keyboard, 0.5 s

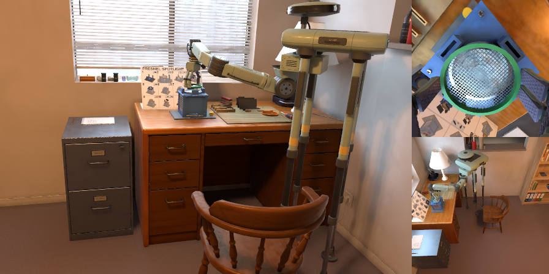R -62 384 2227, 0 100 0, -49 0 -87, 111. Base. Camera 576, 1 31 95, 100 -5 0

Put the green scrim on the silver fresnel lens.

> f5 x9
